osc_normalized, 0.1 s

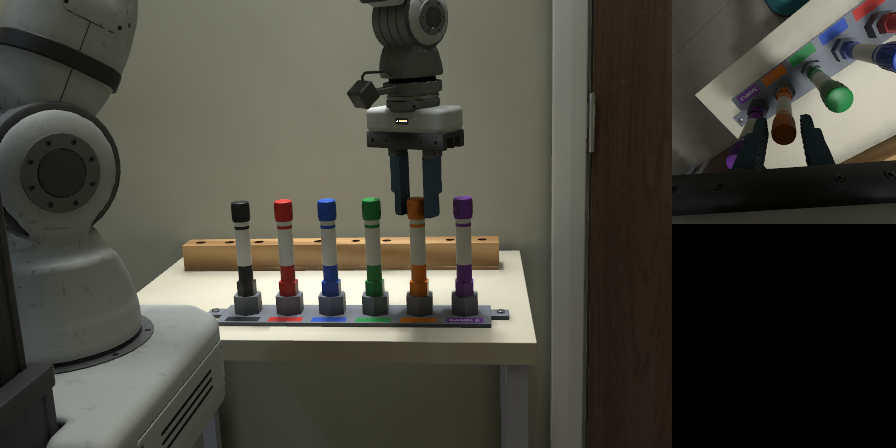R 392 -303 143, 0 0 -100, 51 86 0, 32. Base. Camera -590 -374 353, 96 17 -23, 16 -99 -5

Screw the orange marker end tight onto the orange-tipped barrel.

[0.000, 0.000, 0.009, 0.000, 0.000, 0.091, 0.42, 0.000, 0.000, 0.000]
